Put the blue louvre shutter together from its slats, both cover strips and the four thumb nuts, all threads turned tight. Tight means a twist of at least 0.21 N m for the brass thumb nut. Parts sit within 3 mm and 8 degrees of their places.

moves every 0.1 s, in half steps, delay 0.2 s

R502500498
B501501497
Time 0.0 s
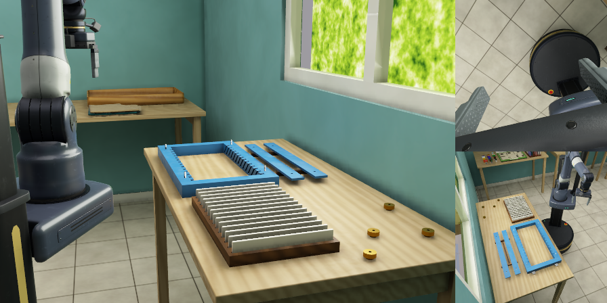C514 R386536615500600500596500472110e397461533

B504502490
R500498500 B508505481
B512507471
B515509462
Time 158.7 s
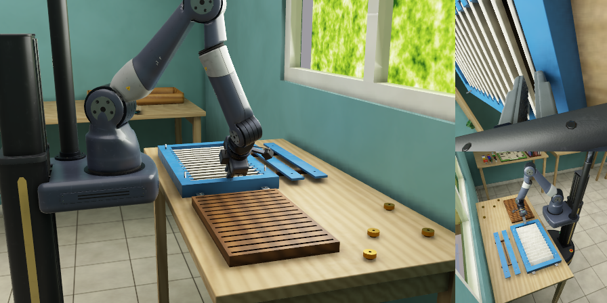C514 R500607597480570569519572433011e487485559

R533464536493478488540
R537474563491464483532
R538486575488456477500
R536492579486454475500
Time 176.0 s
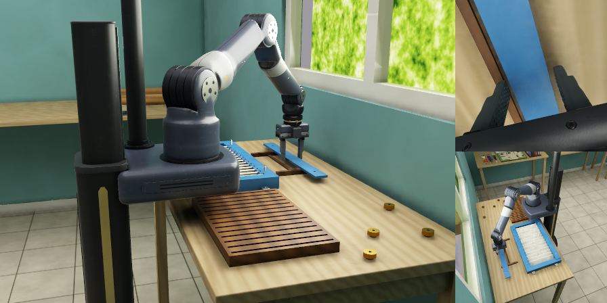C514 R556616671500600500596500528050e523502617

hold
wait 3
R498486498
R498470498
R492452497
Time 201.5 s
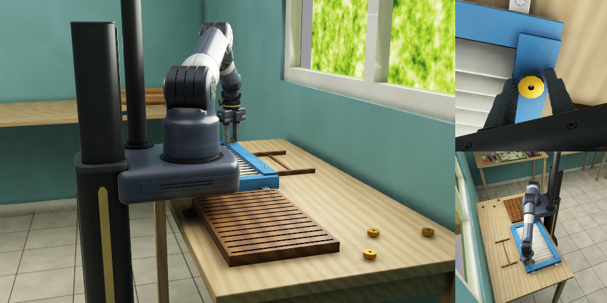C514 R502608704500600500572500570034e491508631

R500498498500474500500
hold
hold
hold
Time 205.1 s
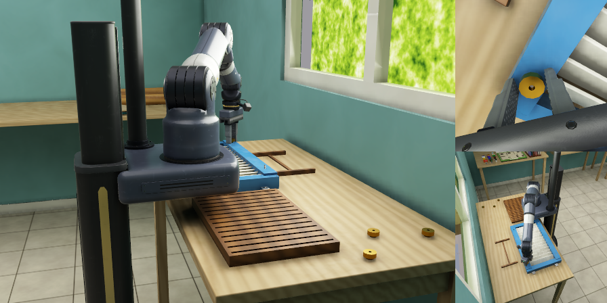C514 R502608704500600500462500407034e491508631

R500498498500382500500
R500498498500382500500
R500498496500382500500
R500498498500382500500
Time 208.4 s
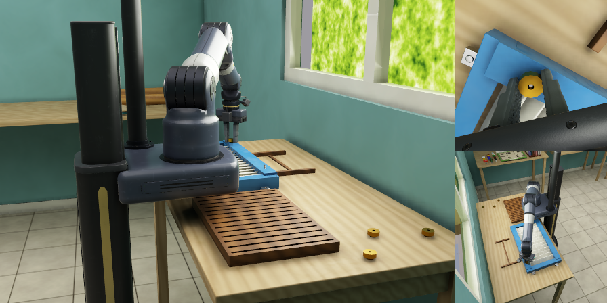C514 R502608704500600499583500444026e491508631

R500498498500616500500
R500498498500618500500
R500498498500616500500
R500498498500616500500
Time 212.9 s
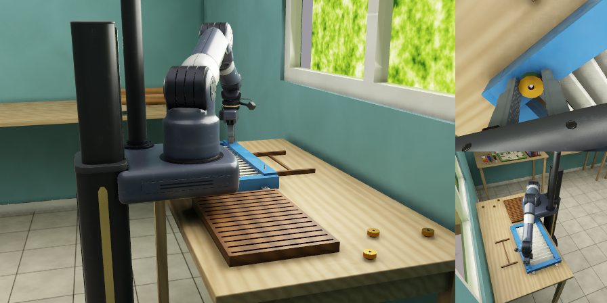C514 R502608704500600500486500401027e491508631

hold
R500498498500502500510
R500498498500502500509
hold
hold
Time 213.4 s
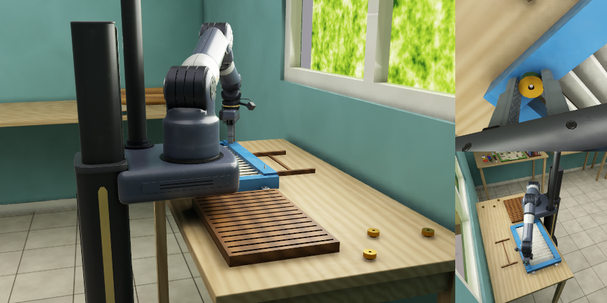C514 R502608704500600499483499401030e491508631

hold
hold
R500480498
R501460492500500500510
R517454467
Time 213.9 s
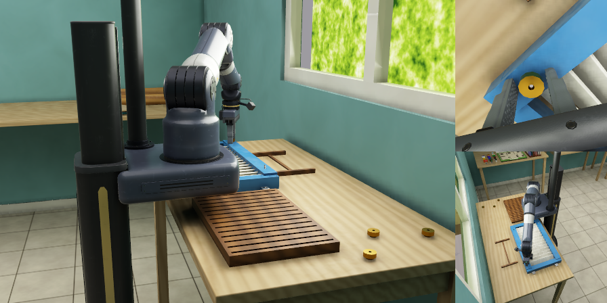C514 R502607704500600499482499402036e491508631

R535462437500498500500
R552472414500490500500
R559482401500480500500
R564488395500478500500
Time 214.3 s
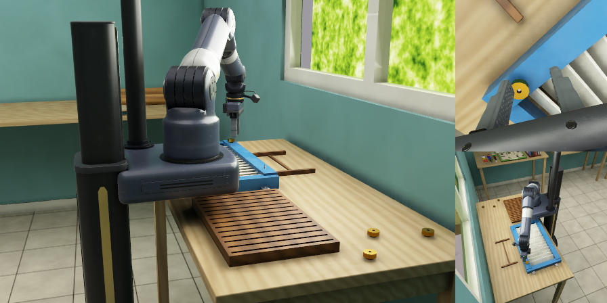C514 R506600698500600500483500402046e493497626

R562492393500478500500
R564494391500480500500
R562496395498482500500
R564498393498482498500
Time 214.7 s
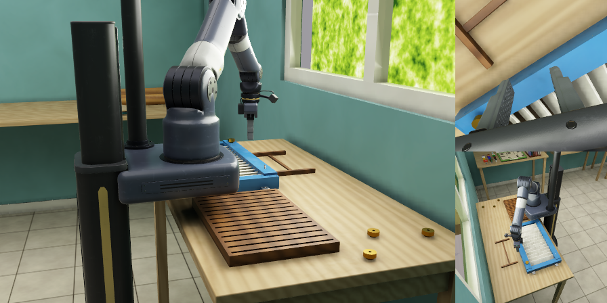C514 R519597676500600500498500400046e500482615

R564498393500484498500
R562498393500486500500
R562500395498486500500
R562502395498488500500
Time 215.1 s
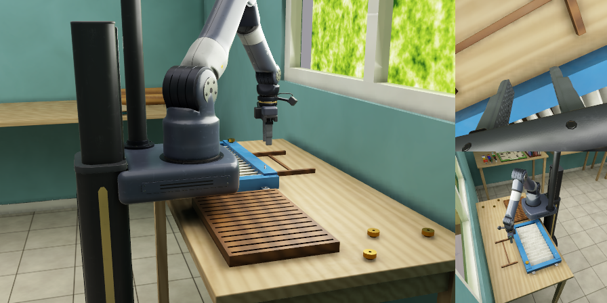C514 R533597653500600500511500401046e508473604

R562502395500490498500
R562502393500490498500
R562502393498492500500
R562502393498492500500
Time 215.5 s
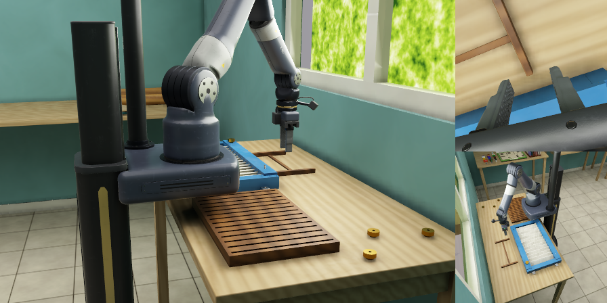C514 R548597628500600500521500402046e516469593

R564504393500492498500
R564504393500494498500
R562504393498494500500
R562504395498494500500
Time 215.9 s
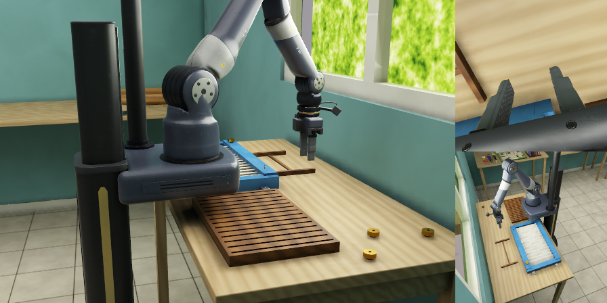C514 R562598605500600500527500404046e525467581

R564504393500494498500
R562506393500494498500
R562506393498492500500
R562506395498492500500
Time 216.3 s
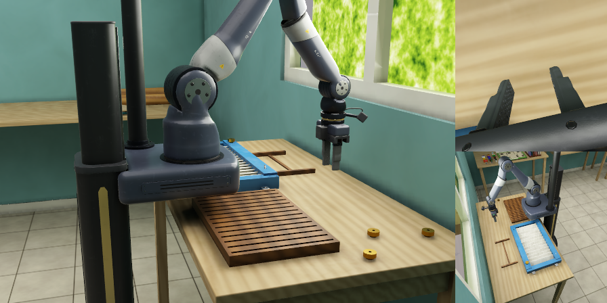C514 R576599582500600501532501405046e533468568

R564508395498490498500
R562508395500490498500
R560508395500488500500
R562508395498486500500
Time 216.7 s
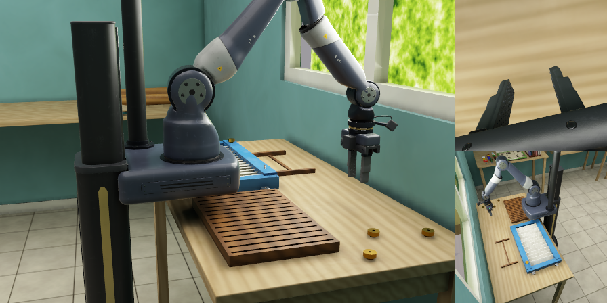C514 R590601560500600500538500408046e541472555

R562510395498486500500
R560510395500490498500
R560510397
R557510403498504498500
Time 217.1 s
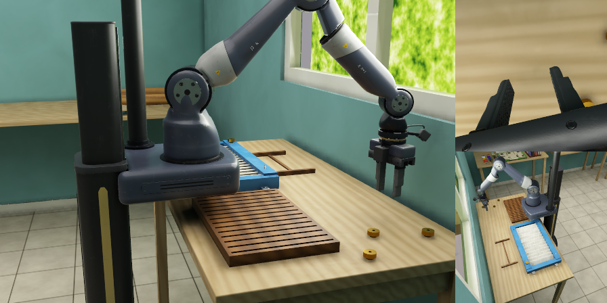C514 R602603540499600500546500411046e548479542

R550510414498512500500
R541510429500512500500
R532508443500510500500
R518504469
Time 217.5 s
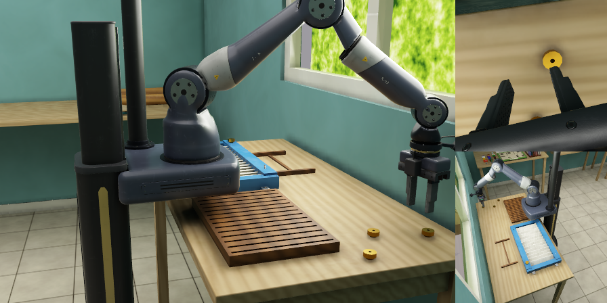C514 R614605519500600500544500410046e553489530

R503500490498502498500
hold
hold
hold
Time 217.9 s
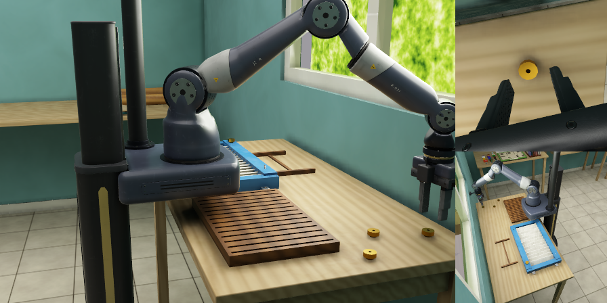C514 R619607511500600500540500408046e556494526

hold
R498498502
R498498504
hold
hold
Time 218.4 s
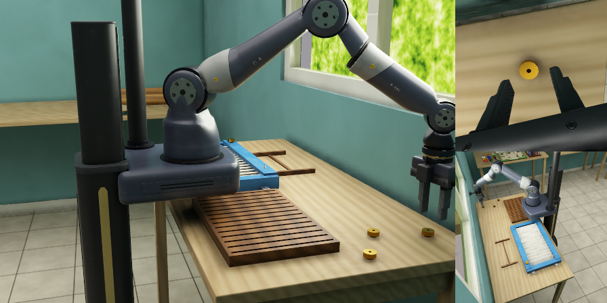C514 R619607511500600500540500408046e555494526

hold
R492532501
R490564503
R492562503
R496538500
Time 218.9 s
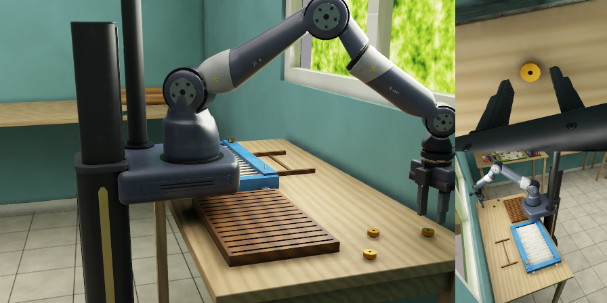C514 R618611512500600500540500408046e556495526

R498518500
R498508500
R498502500
hold
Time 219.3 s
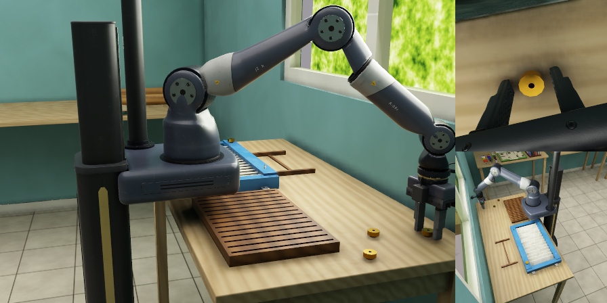C514 R618619512500600500540500408046e559501526

R498498500500500500471
hold
hold
hold
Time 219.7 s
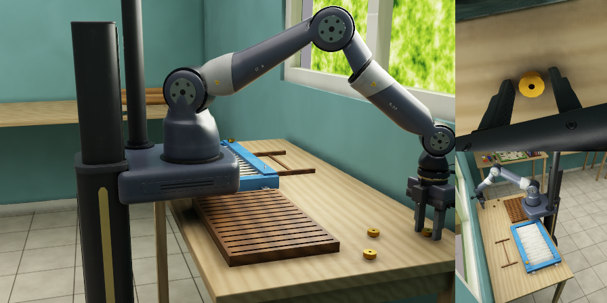C514 R618619512500600500540500408038e559501526

hold
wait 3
R498484500
R496466502
R485444513500498500500
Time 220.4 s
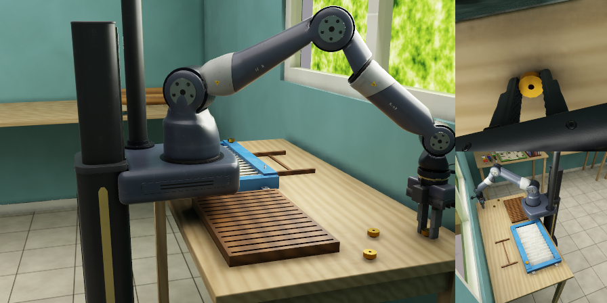C514 R618619512500600500540500408025e559501526

R472432530500494500500
R452432554500488500500
R437444571500478500500
R426458582500454500500
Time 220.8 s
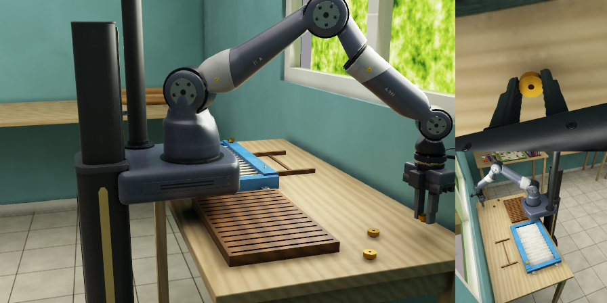C514 R615609515500600500542500409025e555492528

R422468586500428502500
R422476586500416502500
R422480586500412502500
R422484586500410500500
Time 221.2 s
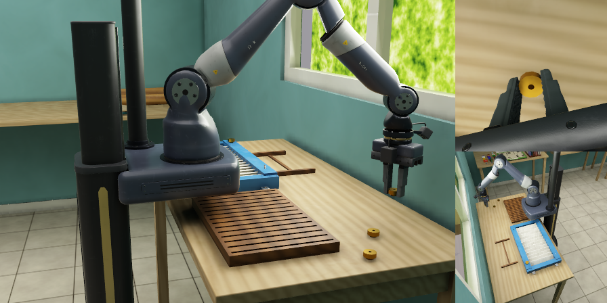C514 R600600532500600499569499428025e545476538

R423486588502408500500
R422488586502408502500
R421490588500406502500
R423492588500404500500
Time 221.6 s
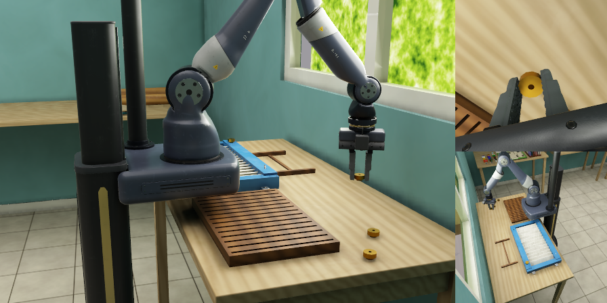C514 R583596551501600500599499487025e536467548

R423494588500400500500
R420496586500398500500
R422498586500398502500
R423498588500396502500
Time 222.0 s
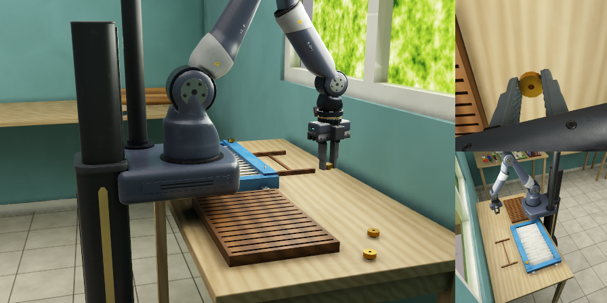C514 R566594570500600499582500557025e527462559

R423498590502394502500
R423500588502394500500
R422502586502394500500
R428502580500402502500
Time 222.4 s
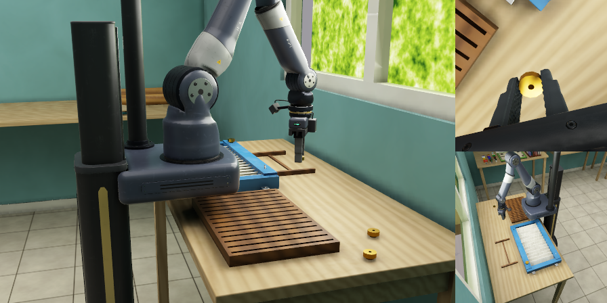C514 R549594589500600499519501598025e518459570

R437502573500416502500
R447502562502440502500
R458502547502466500500
R478500526
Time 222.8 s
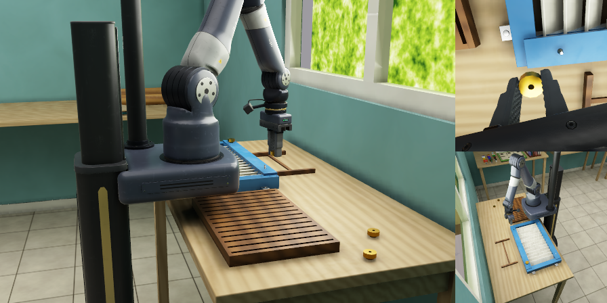C514 R535595604500600499455501589025e510459581

hold
R502500500500500502500
hold
hold
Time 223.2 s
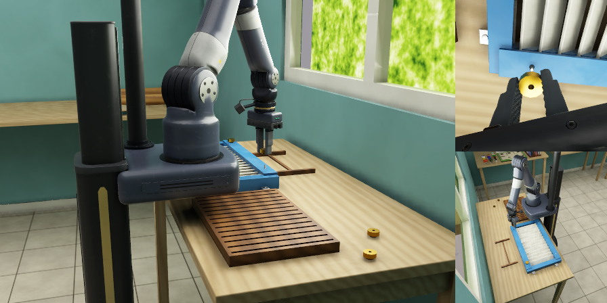C514 R528595613500600500436501577025e507459584

R500498498
hold
hold
R502498496
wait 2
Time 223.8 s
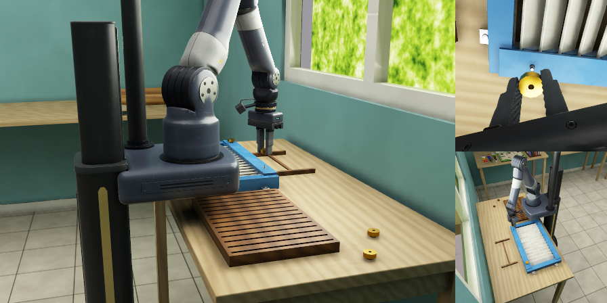C514 R528595613500600500436500577025e507460584

hold
R500524500
R500548504
R500546504
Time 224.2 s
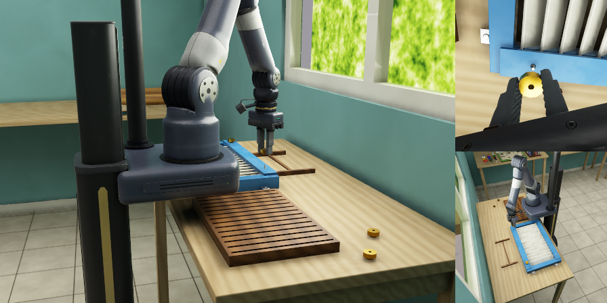C514 R528596612500600500436500577025e507460584

R500528500
R500516498
R500514498
R500514498
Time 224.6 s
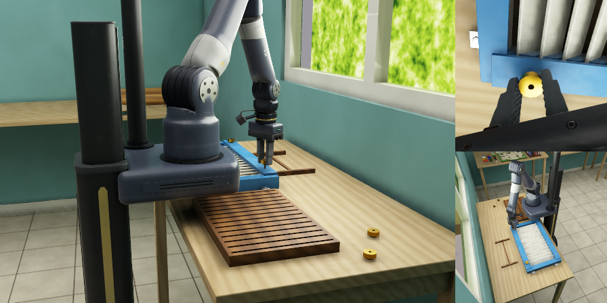C514 R528604613500600499436500577025e512465591

R498514498
hold
hold
R498506498500550500500
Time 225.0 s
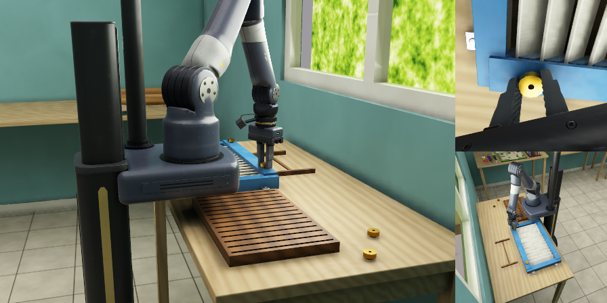C514 R528607613500600500436500577025e513467593

R498506498500600500500
R498506498500620500500
R498506498500622500500
R498506498500622500500
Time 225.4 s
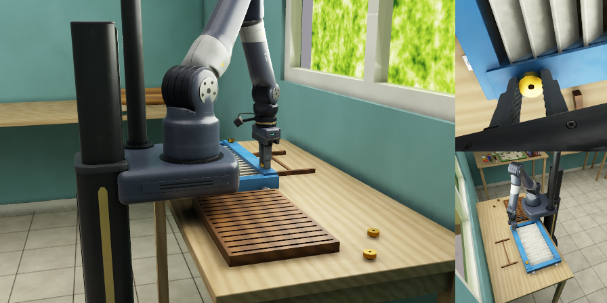C514 R528607613500600500478500597025e513467593

R498506498500622500500
R498506498500622500500
R498506498500620500500
R498506498500622500500
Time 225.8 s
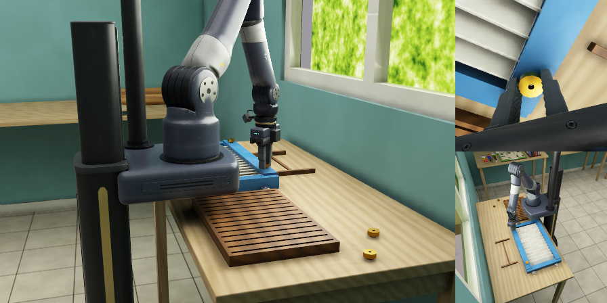C514 R528607613500600499562501578025e513467593

R498506498500622500500
R498506498500622500500
R498504498500622500500
R498504498500622500500
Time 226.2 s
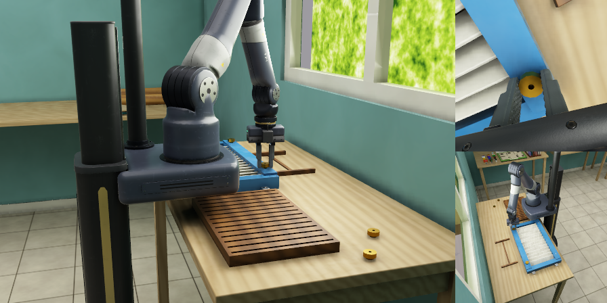C514 R528607613500600499600500500025e513468593

R498504498500622500500
R498504498500622500500
R498504498500620500500
R498504498500622500500
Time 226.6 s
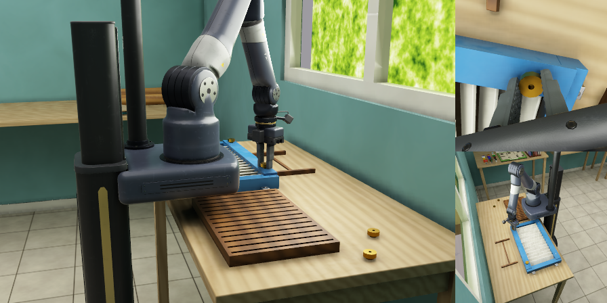C514 R528607613500600499571500429025e514468593

R498504498500622500500
R498504498500622500500
R498504498500622500500
R498504498500622500500
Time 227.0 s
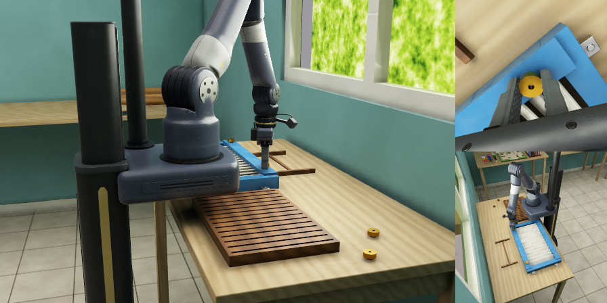C514 R528607613500600500478499402025e514468593

R498504498500622500500
R498504498500622500500
R498504498500620500500
R498504498500622500500
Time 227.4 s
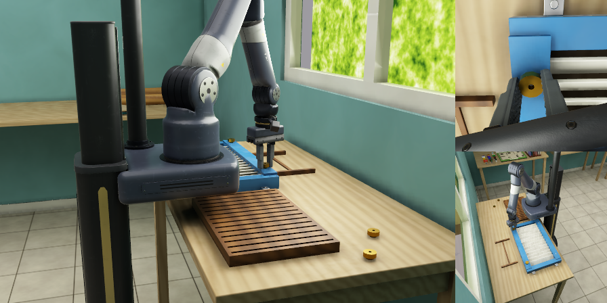C514 R528607613500600500410500456025e514468593

R498504498500614500510
R498504498500574500509
R500502498500528500500
hold
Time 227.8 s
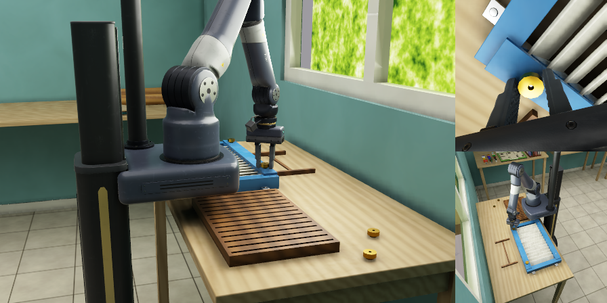C514 R528607613500600500405500530030e514468593

R500498498500492500500
R500498498500450500500
R500500498500404500500
R500500498500382500500
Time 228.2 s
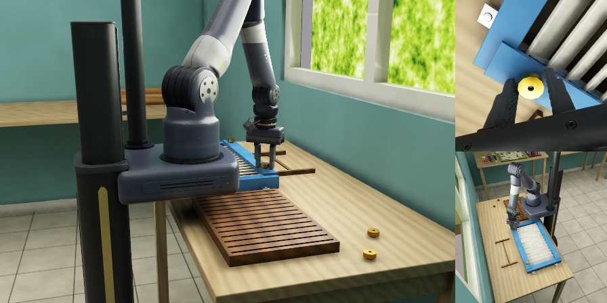C514 R528607613500600499408500540034e514468593

R500500498500380500500
R500498498500380500500
R500498498500378500500
R498498498500380500500
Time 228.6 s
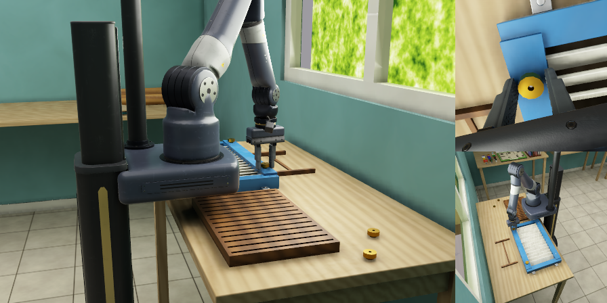C514 R528608613500600499412500453034e514468593

R498500498500382500500
R500500498500380500500
R500500498500380502500
R500498498500380502500
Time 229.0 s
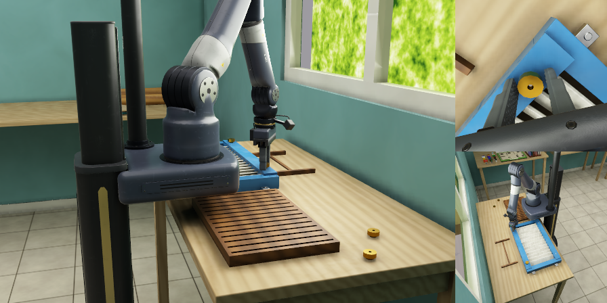C514 R528607613500600499482500402034e514468593

R500498498500382500500
R500500498500380500500
R500500498500380500500
R500500498500380500500
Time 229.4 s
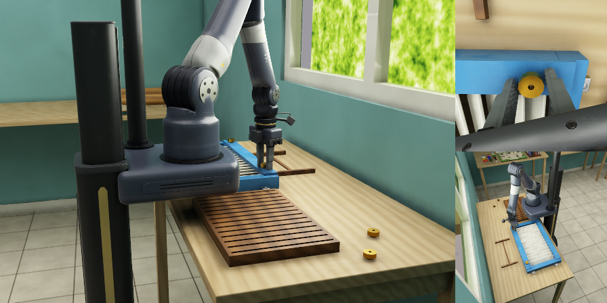C514 R528607613500600499565500424034e514468593

R500498498500380500500
R500498498500380500500
R500498498500378500500
R498500498500378500500
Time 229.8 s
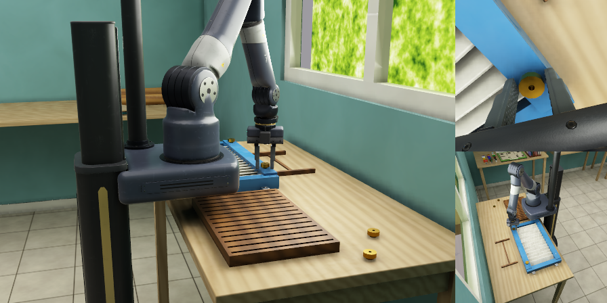C514 R528608613500600499600500492034e514468593

R498500498500382500500
R500500498500380500500
R500498498500380500500
R500498498500380500500
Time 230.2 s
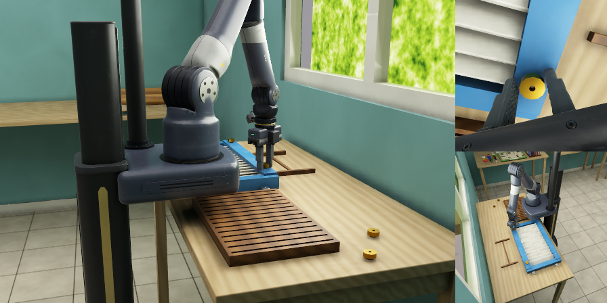C514 R528608613500600499560501580034e514468593

R500500498500388500483
R500500498500428500500
hold
R500498498502496500500
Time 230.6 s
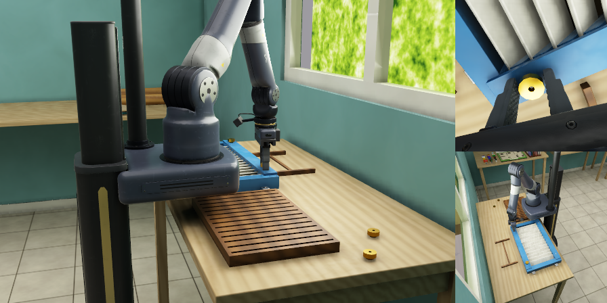C514 R528608613500600499481501598028e514468593

hold
hold
R500498498500550500500
R498498498500600500500
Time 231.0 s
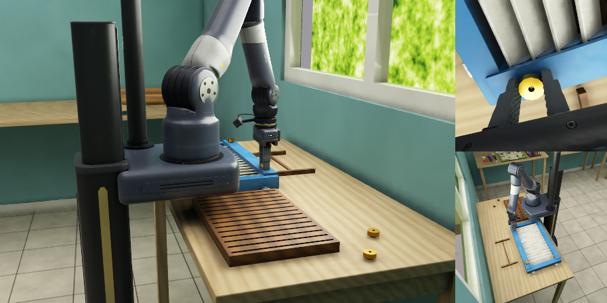C514 R528608613500600500476500597027e514468593

R498498498500620500500
R498498498500620500500
R500498498500620500500
R500498498500622500500
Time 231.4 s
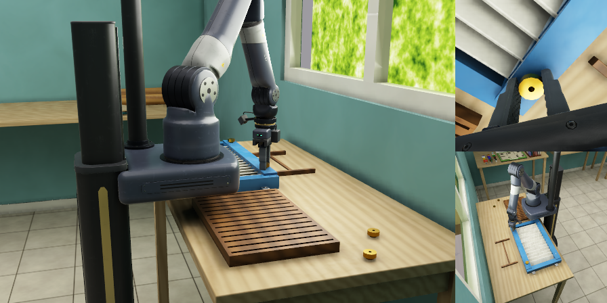C514 R528608613500600499544501590027e514468593

R500498498500620500500
R500498498500618500500
R500498498500620500500
R498498498500622500500
